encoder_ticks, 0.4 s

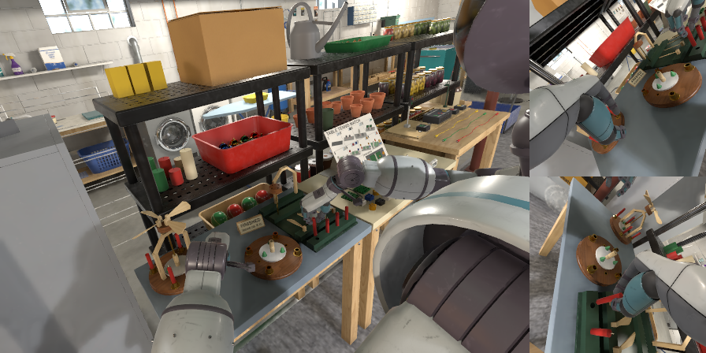R joints 64 43 -53 112 48 -61 -14, 703 -105 887, 31 -15 -94, 45 89 0, 0, tips 20 42 153, 25 71 155, 9 54 83. L joints 30 49 -11 123 39 -57 6, 662 291 929, 33 2 -94, -85 45 -28, 16, tips 21 -33 153, 23 -84 155, 9 -54 93. Torso joints 485. Base. Camera 1 453 1546, 79 -42 -46, -52 -85 -11
2780,2541,1446,3322,2591,1348,1890,0,20,42,153,25,71,155,9,54,83,2385,2607,1919,3453,2490,1394,2114,16,21,-33,153,23,-84,155,9,-54,93,485,0,0,2048

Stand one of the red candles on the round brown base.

2867,2440,1410,3236,2665,1326,1790,0,23,53,150,26,60,152,9,55,79,2385,2607,1920,3453,2490,1394,2114,16,22,-33,153,23,-84,155,9,-54,93,485,0,0,2048
